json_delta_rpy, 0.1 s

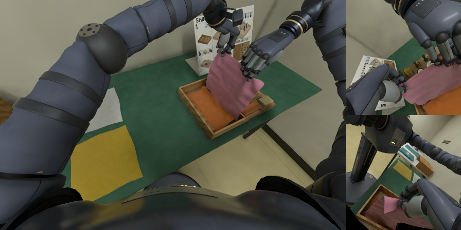R 450 -293 240, -7 15 -99, -40 90 17, 0, tips 18 48 121, 23 59 126, 5 53 124, -13 50 122, -28 52 109. L 590 -232 236, 2 -4 -100, -41 91 -4, 0, tips 16 -49 120, 23 -58 126, 4 -55 125, -13 -49 122, -27 -51 110. Base. Head -3 57. Camera 120 -4 526, 54 -3 -84, -5 -100 0

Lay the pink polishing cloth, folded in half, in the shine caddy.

{"right": {"position": {"x": -0.6, "y": 0.5, "z": -3.4}, "rotation": {"roll": -0.3, "pitch": -0.3, "yaw": 0.0}}, "left": {"position": {"x": -1.0, "y": 0.7, "z": -3.7}}}
